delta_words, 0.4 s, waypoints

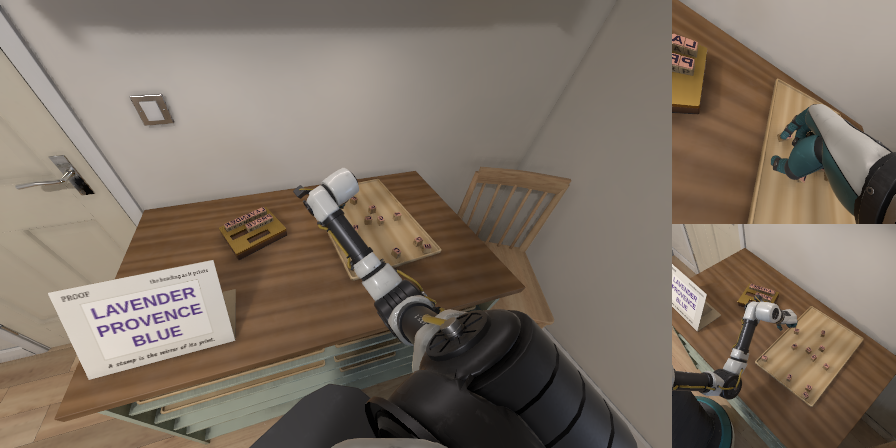R -13 542 598, -2 100 0, -11 0 99, 18, tips 15 24 124, 15 70 126, 6 44 74, -10 40 66, -22 39 59. Base. Head -40 42. Camera 1470, 1 69 72, 100 -2 0

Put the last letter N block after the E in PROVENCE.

R right 92 down 19 away 4 cw 11 tipright 2 open 1t500500500i501499500m500500500r500500499l500500499 B500500500 E501500
